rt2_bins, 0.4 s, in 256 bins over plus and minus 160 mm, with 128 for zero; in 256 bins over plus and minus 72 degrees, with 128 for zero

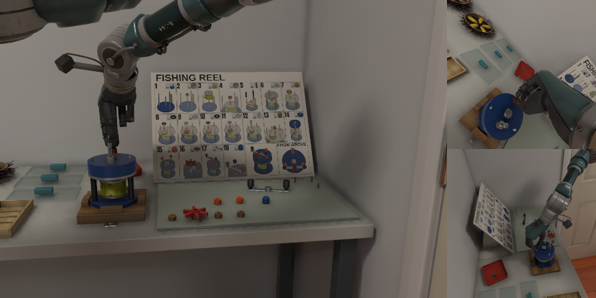R 542 -210 142, -1 0 -100, 97 26 -1, 3, tips 14 38 124, 21 57 126, 4 56 125, -10 40 66, -21 40 59. Base. Camera -369 -321 361, 96 -14 -26, -14 -99 1

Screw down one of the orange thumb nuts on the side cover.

0 128 128 121 128 128 113 246 128 128 128 128 128 128 128 128 128 128 128 128 128 128 128 128 128 128
